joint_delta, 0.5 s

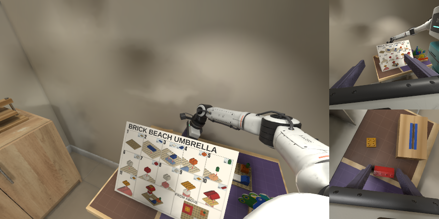R joints 53 58 -66 55 -81 60 -60, 545 -471 19, 25 27 -93, 73 -68 0, 81. L joints 4 42 34 111 123 -93 134, 378 271 378, 27 -95 -16, -96 -28 4, 128. Torso joints 389. Base. Head -37 32. Camera 142 -54 620, 68 -51 -53, -60 -80 0

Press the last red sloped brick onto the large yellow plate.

R501500500500499500500460 B500500500
